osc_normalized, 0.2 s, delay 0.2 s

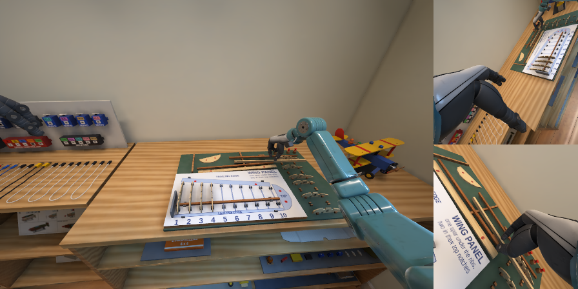R 610 -457 85, 2 1 -100, 100 9 2, 4, tips 15 33 124, 16 61 126, 6 43 74. L 478 257 368, 0 0 -100, -76 65 0, 96, tips 15 12 123, 21 -106 124, 4 -106 125. Base. Head -19 32. Camera 176 -29 488, 81 -27 -52, -32 -95 0

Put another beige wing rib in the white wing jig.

[0.074, -0.261, -0.044, -0.006, 0.008, -0.234, 0.91, 0.000, 0.000, 0.000, 0.000, 0.000, 0.000, 0.000, 0.000, 0.000, 0.000, 0.000, 0.000, 0.000, 0.000, 0.000, -1.00, 0.000, 0.000, 0.000, 0.000, 0.000, 0.000, 0.000, 0.000, 0.000, 0.000, 0.000, 0.000, 0.000, 0.000]
